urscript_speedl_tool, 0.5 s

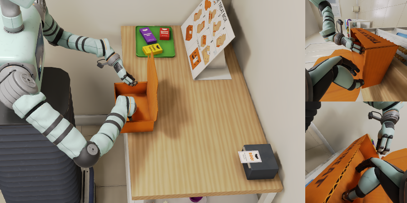R -8 1316 1125, 25 97 1, -2 -1 100, 67, tips 12 -1 104, 15 79 105, 3 79 105. L -10 1248 1272, 74 67 8, -23 14 96, 20, tips 12 -26 104, 18 -59 105, 3 -59 104. Base. Camera 2190, 4 73 68, 100 -6 0

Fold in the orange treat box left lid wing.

speedl(in_tool([0.000, 0.001, 0.000, 0.00, 0.00, 0.00]), a=5) # right
rq_move(48) # right
set_thumb([0.000, 0.000, 0.000]) # right
set_index([0.000, 0.000, 0.000]) # right
set_middle([0.000, 0.000, 0.000]) # right
speedl(in_tool([-0.141, 0.012, -0.149, 0.19, 0.30, -0.70]), a=5) # left
rq_move(0) # left
set_thumb([0.002, 0.053, -0.002]) # left
set_index([0.000, -0.047, -0.001]) # left
set_middle([0.000, -0.051, 0.001]) # left
set_base([0.000, 0.000, 0.000])
